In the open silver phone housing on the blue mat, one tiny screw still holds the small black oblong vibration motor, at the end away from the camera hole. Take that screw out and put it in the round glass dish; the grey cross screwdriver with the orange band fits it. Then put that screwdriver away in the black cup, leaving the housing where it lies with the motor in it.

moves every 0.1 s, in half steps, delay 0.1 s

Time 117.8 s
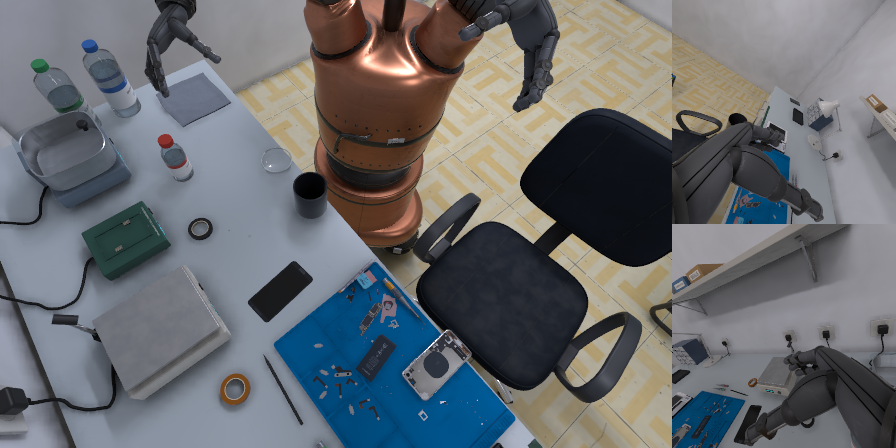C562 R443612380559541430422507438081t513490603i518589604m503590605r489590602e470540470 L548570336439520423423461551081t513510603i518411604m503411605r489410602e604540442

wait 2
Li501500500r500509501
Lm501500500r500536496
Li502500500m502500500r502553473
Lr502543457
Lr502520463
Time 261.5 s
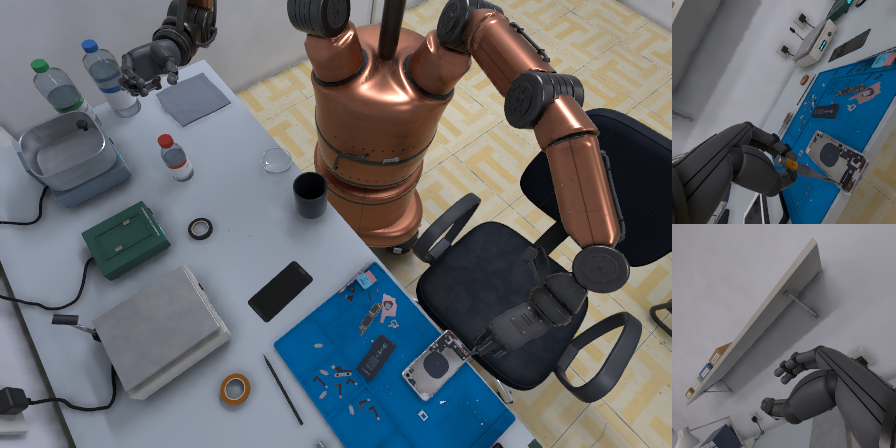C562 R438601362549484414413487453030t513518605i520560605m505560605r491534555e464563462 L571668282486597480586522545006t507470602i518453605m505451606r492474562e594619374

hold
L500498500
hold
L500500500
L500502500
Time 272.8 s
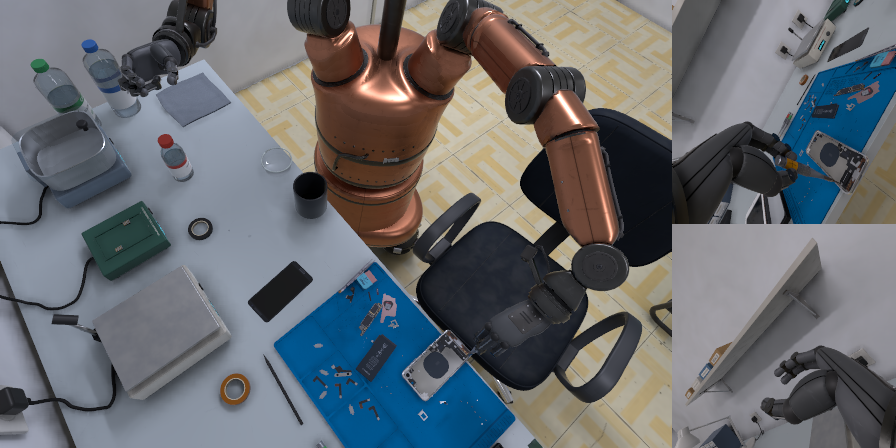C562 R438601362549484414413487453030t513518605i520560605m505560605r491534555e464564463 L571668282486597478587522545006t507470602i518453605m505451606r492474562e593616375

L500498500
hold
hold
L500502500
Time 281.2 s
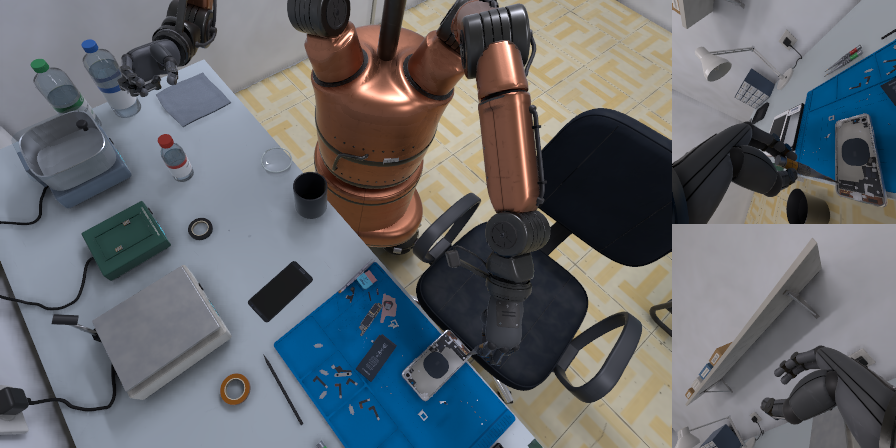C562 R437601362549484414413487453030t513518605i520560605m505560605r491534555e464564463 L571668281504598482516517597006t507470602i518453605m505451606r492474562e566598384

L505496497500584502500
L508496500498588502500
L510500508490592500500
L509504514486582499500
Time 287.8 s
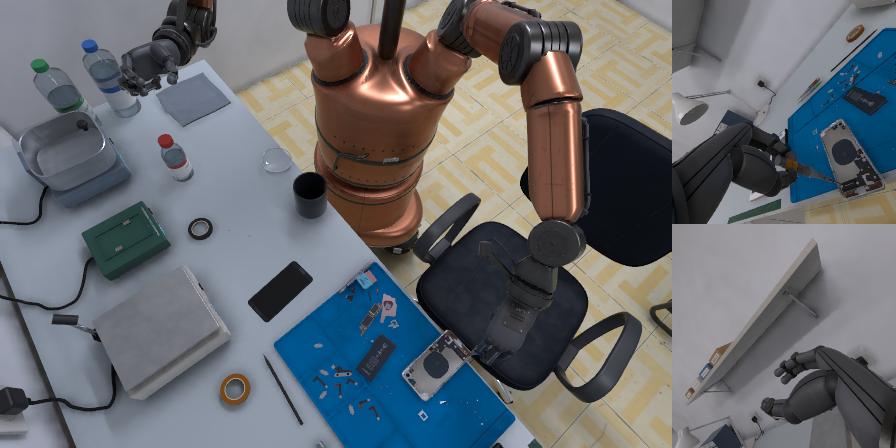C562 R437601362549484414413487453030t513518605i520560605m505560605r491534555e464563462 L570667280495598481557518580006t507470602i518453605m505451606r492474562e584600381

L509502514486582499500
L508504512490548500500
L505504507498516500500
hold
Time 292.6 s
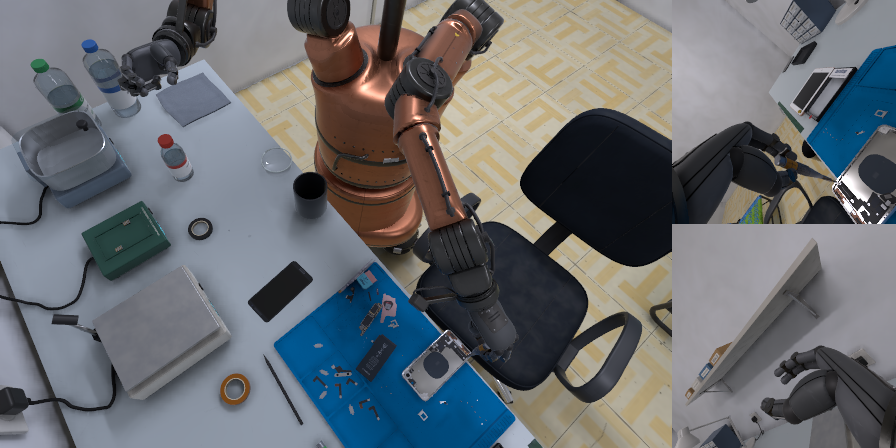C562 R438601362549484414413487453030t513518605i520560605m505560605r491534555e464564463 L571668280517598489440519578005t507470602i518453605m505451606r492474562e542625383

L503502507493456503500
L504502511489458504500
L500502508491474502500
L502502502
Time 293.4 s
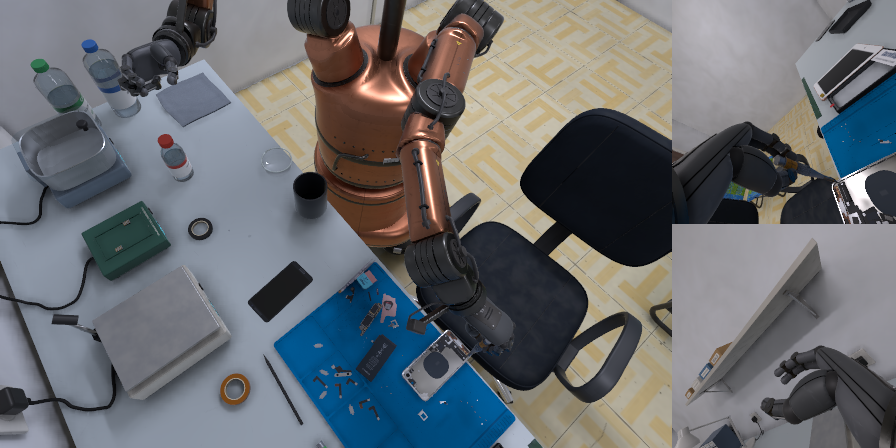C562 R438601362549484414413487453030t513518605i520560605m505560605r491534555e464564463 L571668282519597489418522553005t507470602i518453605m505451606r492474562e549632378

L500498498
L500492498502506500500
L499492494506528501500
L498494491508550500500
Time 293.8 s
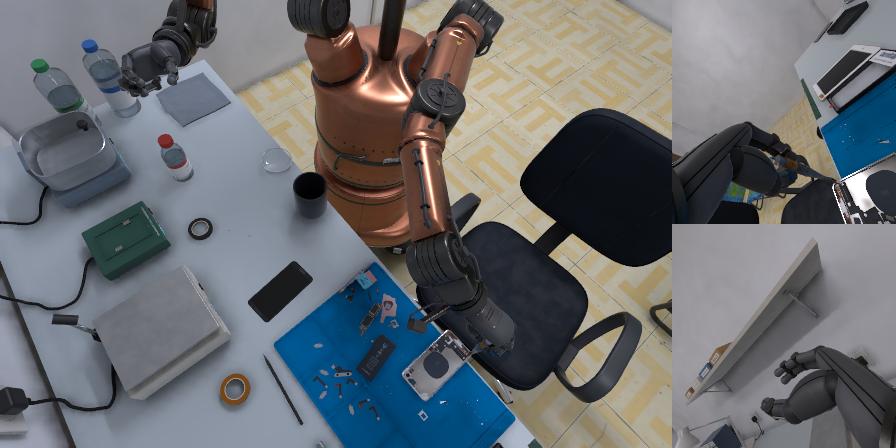C562 R438601362549485414413487453030t513518605i520560605m505560605r491534555e464564463 L571668281519598490421521557006t507470602i518453605m505451606r492474562e549631378

L497496493509562498500e459460528
L501498496507570497500
L504498501502574498500
L503500505500574500500
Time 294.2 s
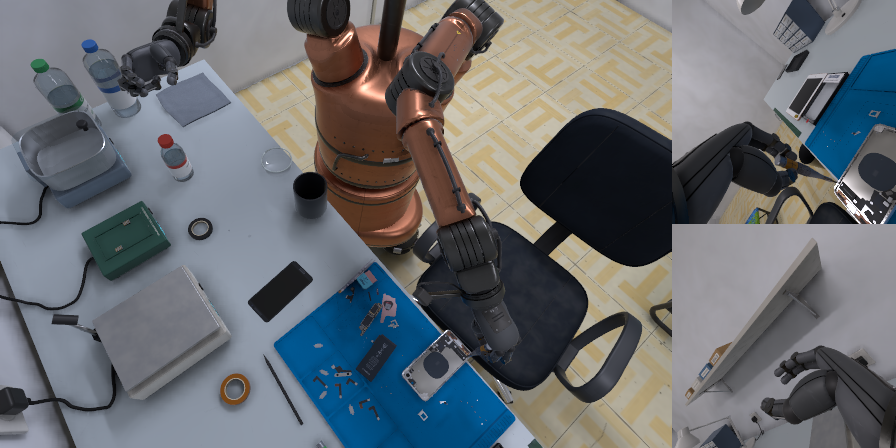C562 R438601362549484414413487453030t513518605i520560605m505560605r491534555e464564463 L571667280514598488456517588006t507470602i518453605m505451606r492474562e542622384

L501502504498572500500
L502500502500570500500
L502498502500572500500
L502494500500574500500
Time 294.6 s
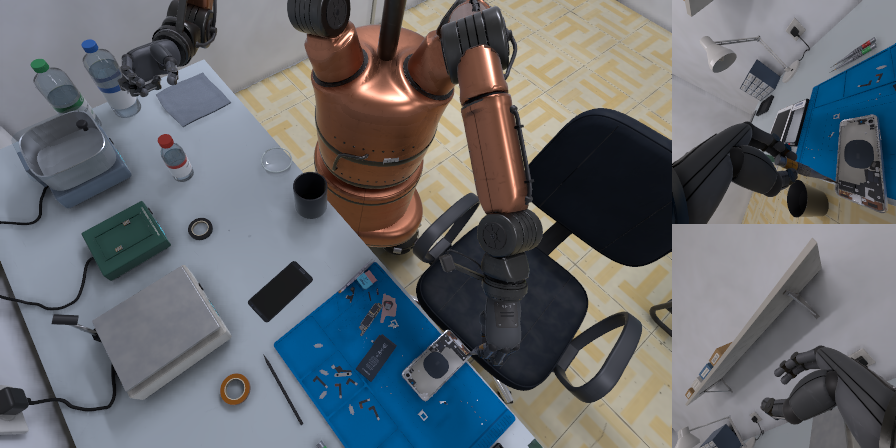C562 R438601362549484414413487453030t513518605i520560605m505560605r491534555e464564463 L571668281505598482507517598006t507470602i518453605m505451606r492474562e559600384

L504494499498580500500e614516478
L504496499498588500500
L506498501496586501500
L508502508494580501500
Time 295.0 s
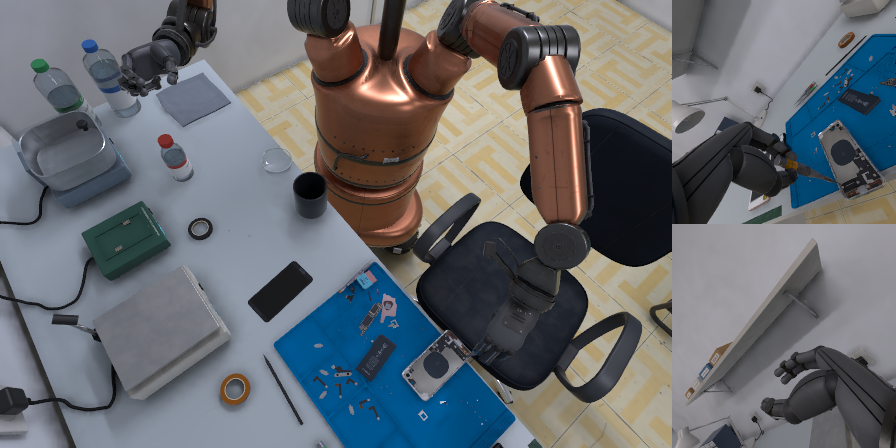C562 R438601362549484414413487453030t513518605i520560605m505560605r491534555e464564463 L570667280494598481562519577006t507470602i518453605m505451606r492474562e584602380

L510504510492570498500
L506506510494542499500
L503508505
hold
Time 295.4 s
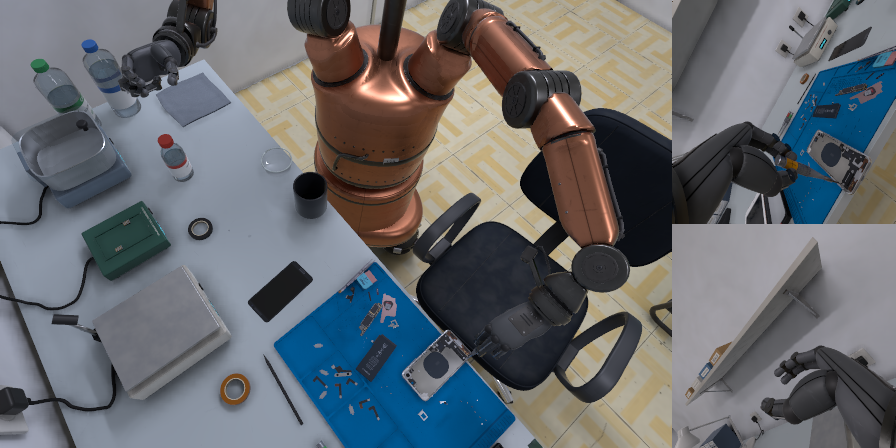C562 R438601362549485414413487453030t513518605i520560605m505560605r491534555e464564463 L571668282487597480587521545006t507470602i518453605m505451606r492474562e592618374

L500502502
L500504502
L500504500
L500504500
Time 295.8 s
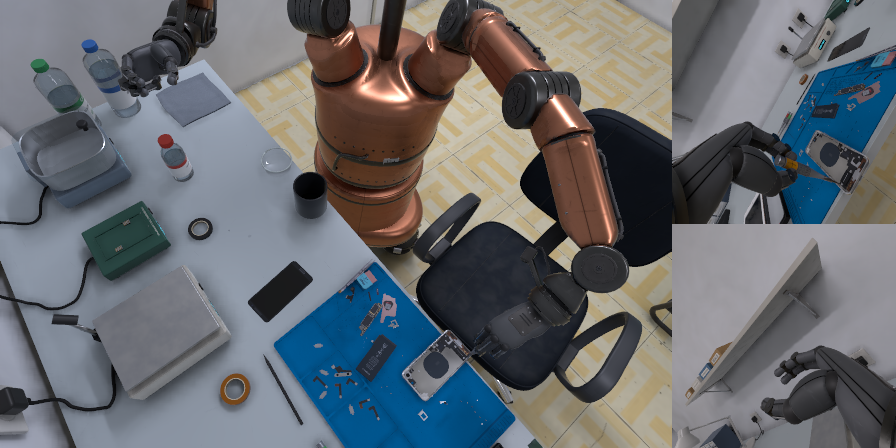C562 R438601362549484414413487453030t513518605i520560605m505560605r491534555e464564463 L571668282487597480587521545006t507470602i518453605m505451606r492474562e592618374

hold
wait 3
L500498500
L500494502
L500496502
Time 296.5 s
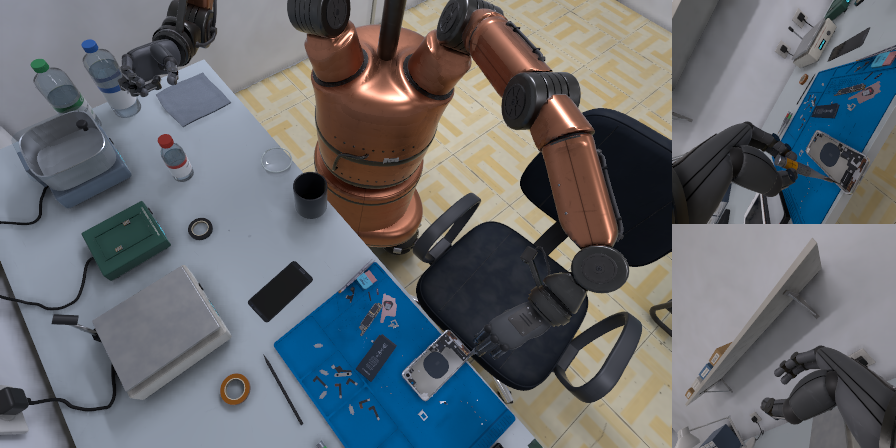C562 R438601362549484414413487453030t513518605i520560605m505560605r491534555e464564463 L571668282487597480587521545006t507470602i518453605m505451606r492474562e592619374

L500498500
hold
hold
L500502500
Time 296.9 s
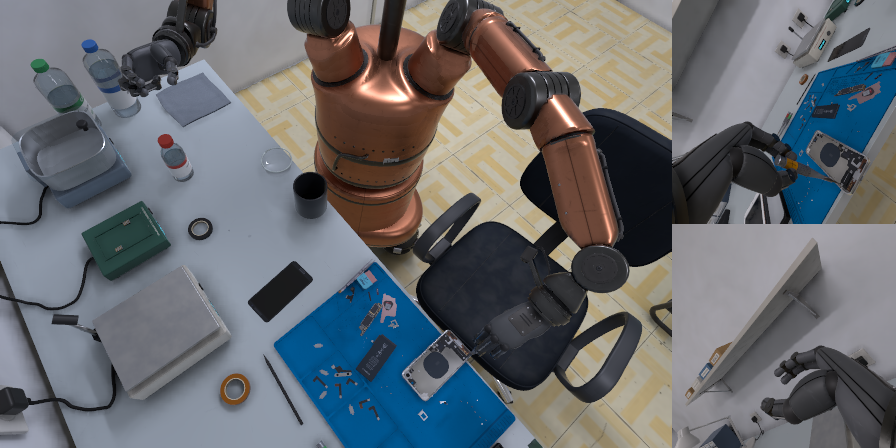C562 R438601362549485414413487453030t513518605i520560605m505560605r491534555e464564463 L571668282487597480587521545006t507470602i518453605m505451606r492474562e592618374

L500504502
hold
hold
hold
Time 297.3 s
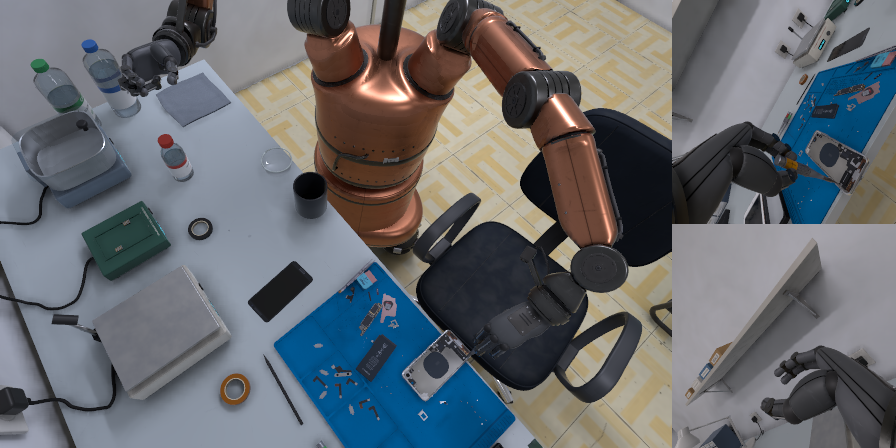C562 R438601362549484414413487453030t513518605i520560605m505560605r491534555e464564463 L571668282487597480587521545006t507470602i518453605m505451606r492474562e592618374

hold
L502502500
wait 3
L500498500
L500494500
L500496500
L500498500
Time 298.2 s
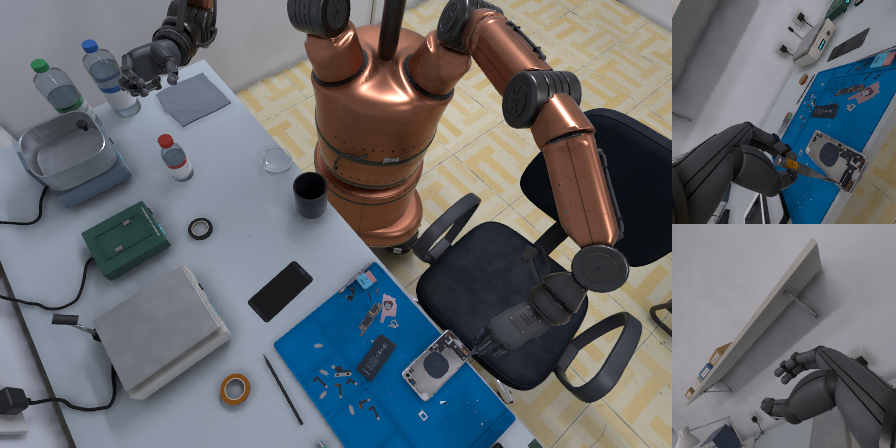C562 R438601362549484414413487453030t513518605i520560605m505560605r491534555e464564463 L571668282487597480587521545006t507470602i518453605m505451606r492474562e592618374

hold
L500500500
L500502500
L500504500
hold
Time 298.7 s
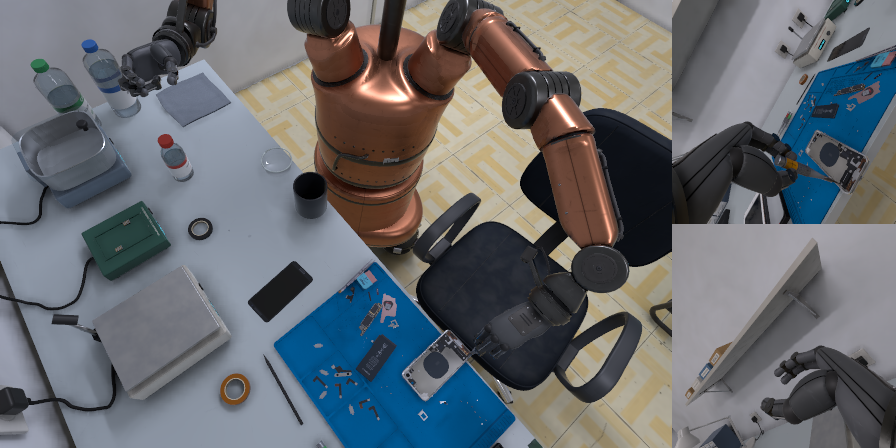C562 R438601362549484414413487453030t513518605i520560605m505560605r491534555e464564463 L571668282487597480587521545006t507470602i518453605m505451606r492474562e592618374

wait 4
L500498500
L500494502
L500496502
L500498500
hold
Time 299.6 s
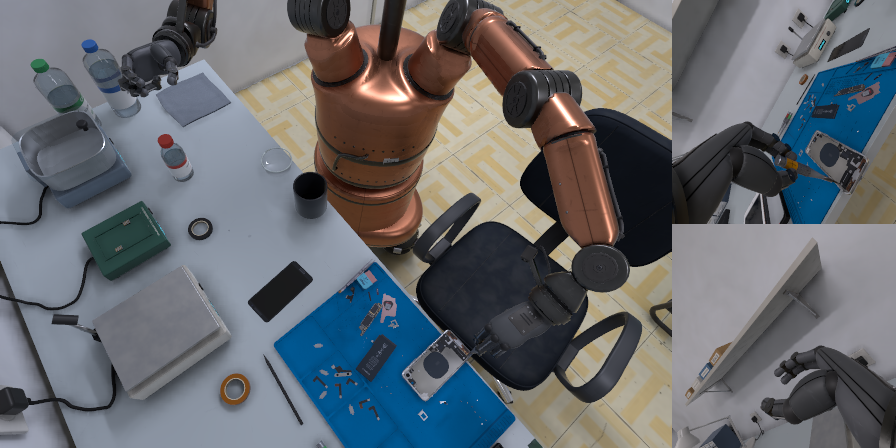C562 R438601362549484414413487453030t513518605i520560605m505560605r491534555e464564463 L571668282487597480587521545006t507470602i518453605m505451606r492474562e592618375

L500500500
L500502500
L500504500
hold
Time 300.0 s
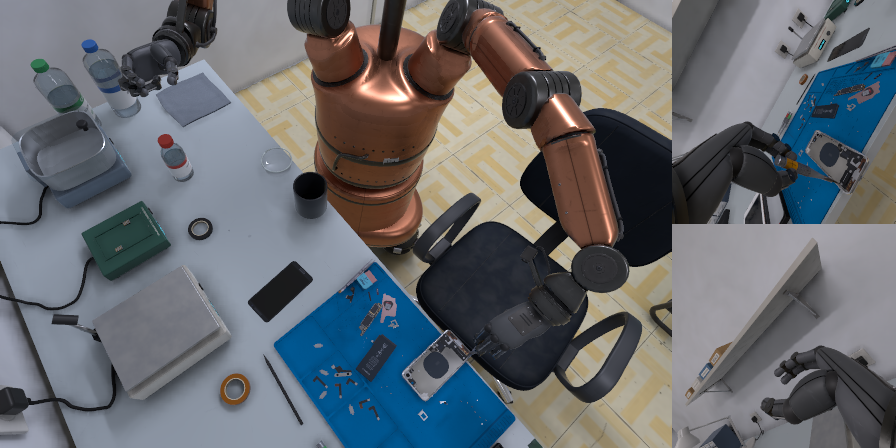C562 R438601362549484414413487453030t513518605i520560605m505560605r491534555e464564463 L571668282487597480587521545006t507470602i518453605m505451606r492474562e592618374

hold
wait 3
L499502496506482499500
L496502489512462501500
L496502491508454500500
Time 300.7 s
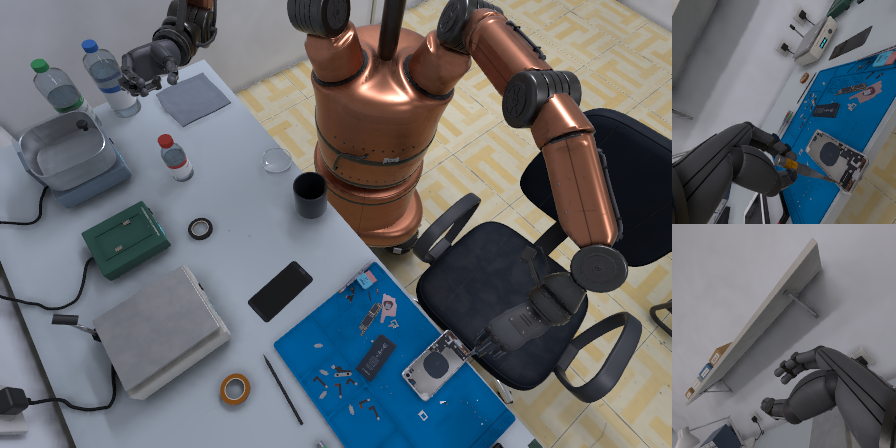C562 R438601362549484414413487453030t513518605i520560605m505560605r491534555e464564463 L571668282488597481584520550005t507470602i518453605m505451606r492474562e592617375

L499502496504456501500
L500502500502458500500
L500502500500460500500
L498502502500462500500
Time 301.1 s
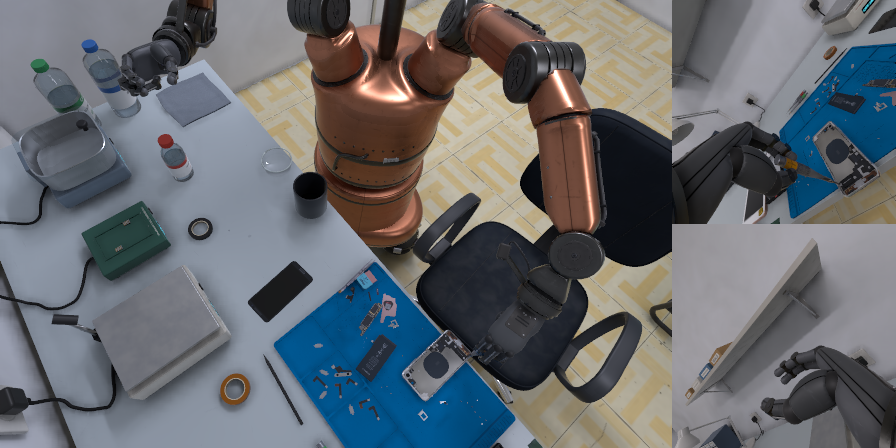C562 R438601362549484414413487453030t513518605i520560605m505560605r491534555e464564463 L571668280493598482563518575005t507470602i518453605m505451606r492474562e588606378

L500502500500464498500
L500502500500468498500e461480510
L498502500500468500500
L498502500500470500500
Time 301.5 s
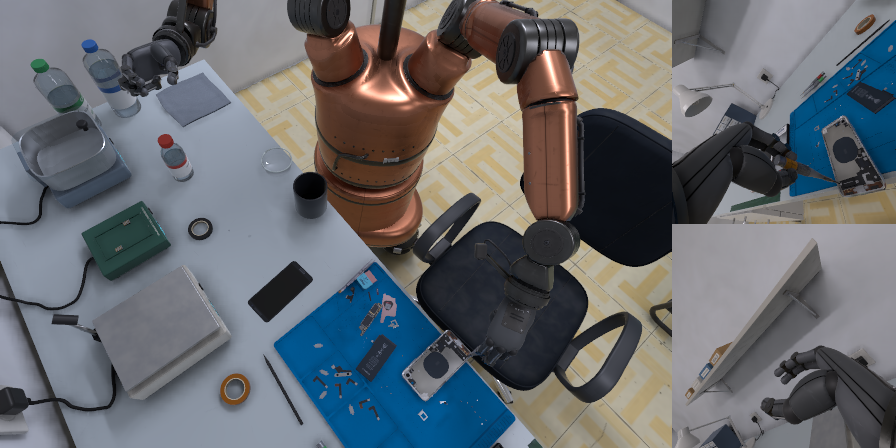C562 R438601362549484414413487453030t513518605i520560605m505560605r491534555e464564463 L571668280498598481541518589005t507470602i518453605m505451606r492474562e581599381

L498502500500472500500
L498502500500472500500
L498502500500472500500
L496502499500472498500
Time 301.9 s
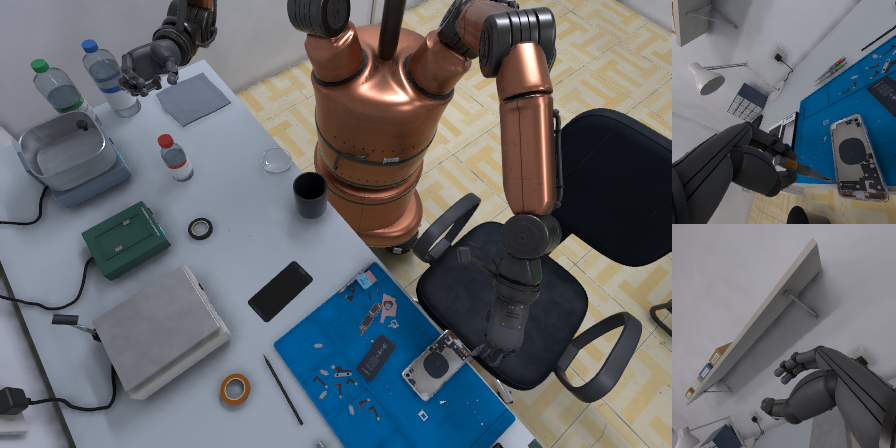C562 R438601362549484414413487453030t513518605i520560605m505560605r491534555e464564463 L571668280502598481521518596005t507470602i518453605m505451606r492474562e572597383

L496502499500474498500
L496502499500474500500
L498502500500474500500
L498502500500474500500
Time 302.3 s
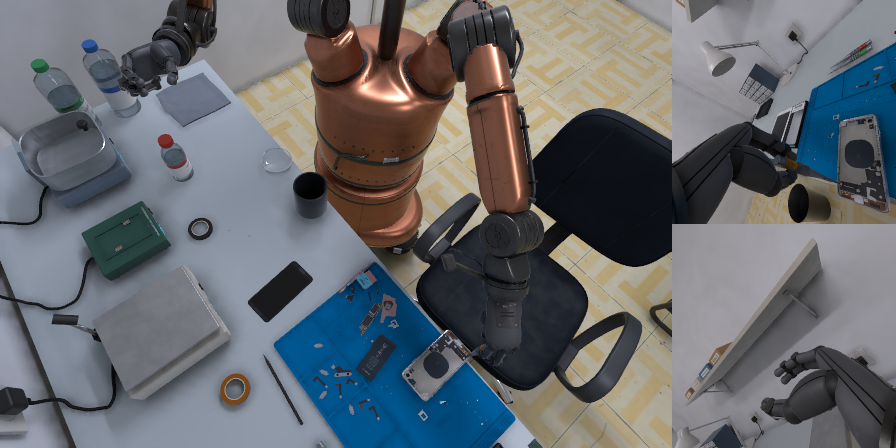C562 R438601362549484414413487453030t513518605i520560605m505560605r491534555e464564463 L571668280507598482501518598005t507470602i518453605m505451606r492474562e560600384

L496502499500474500500
L496502499502472500500
L498502500502472500500
L498502500500472500500
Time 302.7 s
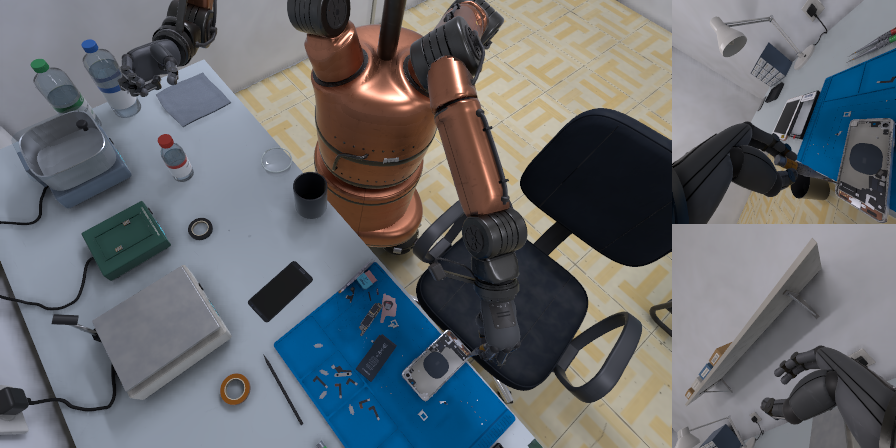C562 R438601362549484414413487453030t513518605i520560605m505560605r491534555e464564463 L571668280510598483481518596005t507470602i518453605m505451606r492474562e548607385

L498502500500470498500
L496502499500468498500
L496502499500468500500
L500502500500466500500
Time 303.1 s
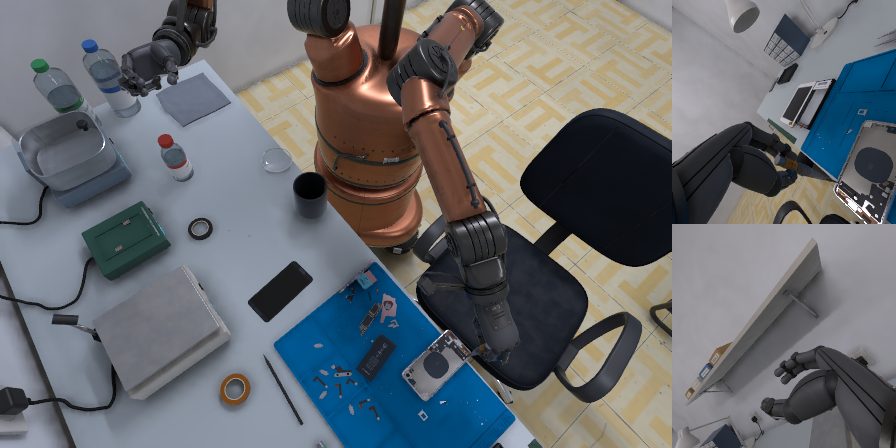C562 R438601362549484414413487453030t513518605i520560605m505560605r491534555e464564463 L571668280514598486460518590005t507470602i518453605m505451606r492474562e541618385

L502502498500462500500
L500502498500460500500
L500502500500458502500
L503502507493456503500
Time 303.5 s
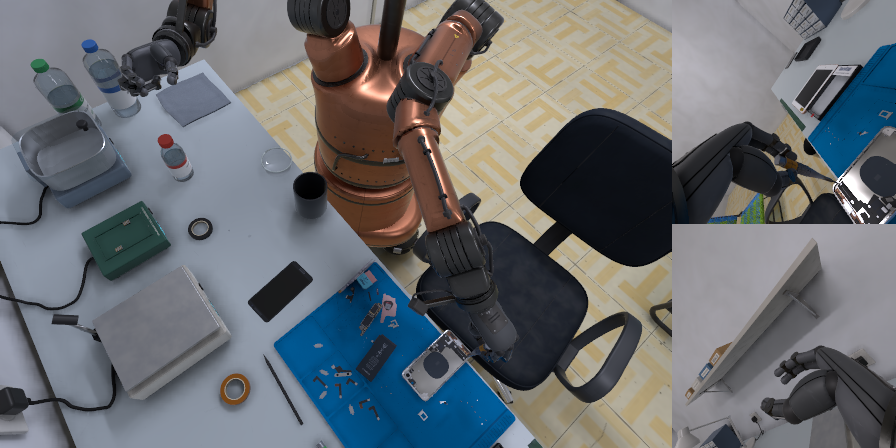C562 R438601362549484414413487453030t513518605i520560605m505560605r491534555e464564463 L571668280517598490437519575005t507470602i518453605m505451606r492474562e543627381

L504504511489458502500
L500502508492474500500
hold
hold
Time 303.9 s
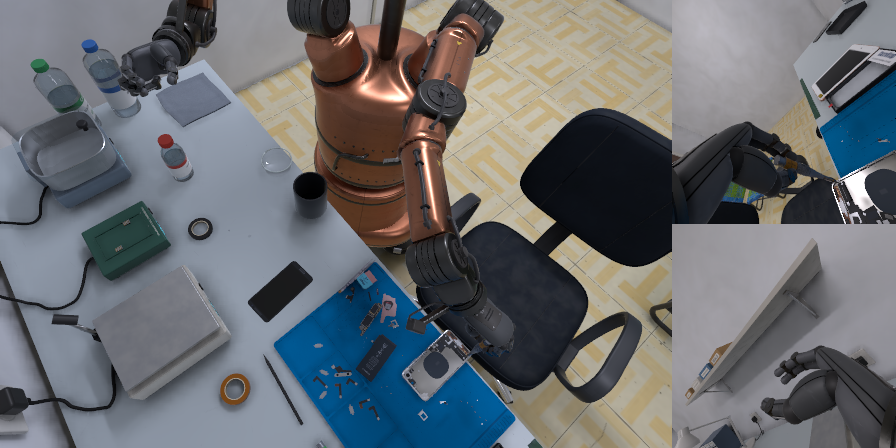C562 R438601362549484414413487453030t513518605i520560605m505560605r491534555e464564463 L571668281519598490419522554005t507470602i518453605m505451606r492474562e550632378

L500502500500500502500
hold
hold
L500498498
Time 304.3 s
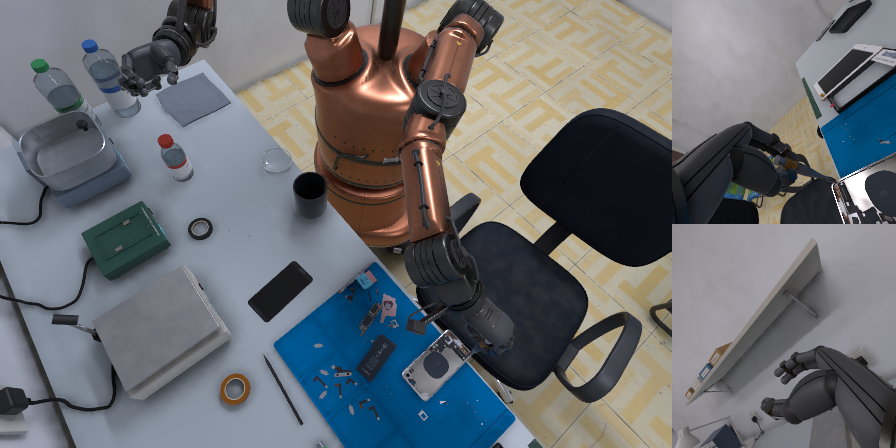C562 R438601362549484414413487453030t513518605i520560605m505560605r491534555e464564463 L571668281519598489418522553005t507470602i518453605m505451606r492474562e550632378

L500492498502506500500
L499492494506526501500
L497494493508548500500e449474525
L497496493509560498500
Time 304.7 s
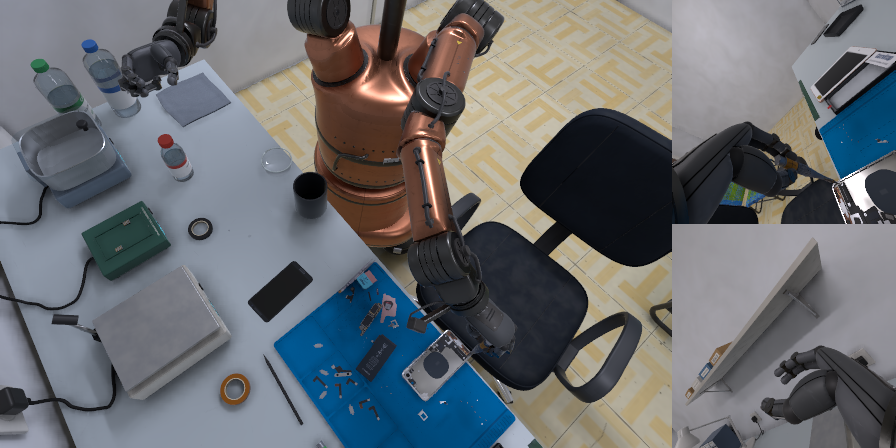C562 R438601362549485414413487453030t513518605i520560605m505560605r491534555e464564463 L571667281518598490423520560006t507470602i518453605m505451606r492474562e548630379

L501496496505566497500
L502498500500572498500
L503500505500572500500
L503502505500570500500
